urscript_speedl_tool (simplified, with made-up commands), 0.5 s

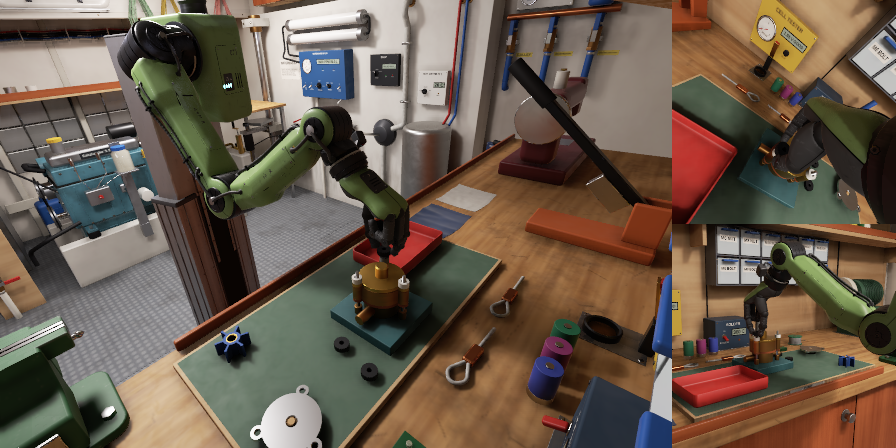R 66 317 489, 0 100 0, 75 0 -66, 13, tips 15 27 125, 15 67 126, 7 43 74, -10 40 66. Camera 1347, -3 48 88, 100 6 0

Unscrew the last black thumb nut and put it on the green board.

speedl(in_tool([-0.002, 0.000, 0.005, 0.00, 0.00, 0.00]), a=5)
rq_move(223)
set_thumb([0.000, 0.000, 0.000])
set_index([0.000, 0.005, 0.000])
set_middle([0.000, 0.000, 0.000])
set_ring([0.000, 0.000, 0.000])
